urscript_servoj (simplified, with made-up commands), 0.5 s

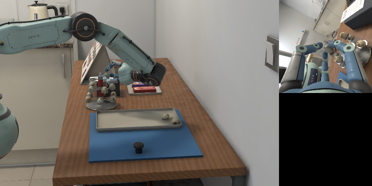R joints 17 68 58 60 110 39, 521 43 156, -32 94 -14, 3 -14 -99, 22, tips 0 -17 146, 18 8 146, -19 8 146. Torso joints 290. Base. Camera -391 -1524 637, 54 79 -30, 82 -57 -1
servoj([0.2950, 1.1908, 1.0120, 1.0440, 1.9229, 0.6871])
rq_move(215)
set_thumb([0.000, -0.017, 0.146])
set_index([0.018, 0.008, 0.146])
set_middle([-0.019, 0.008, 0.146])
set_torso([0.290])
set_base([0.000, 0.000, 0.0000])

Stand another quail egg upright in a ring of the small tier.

servoj([0.2944, 1.2089, 0.9986, 1.0411, 1.9191, 0.6821])
rq_move(242)
set_thumb([0.000, -0.019, 0.145])
set_index([0.013, 0.007, 0.145])
set_middle([-0.015, 0.008, 0.145])
set_base([0.000, 0.000, 0.0001])
